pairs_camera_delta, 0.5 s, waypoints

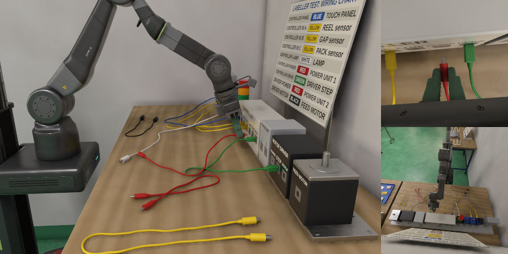R 157 18 1002, 34 89 30, 6 30 -95, 11. Base. Camera 1242, -1 -95 -30

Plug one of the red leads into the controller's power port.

position x=+20 y=-1 z=+1 grip=-11
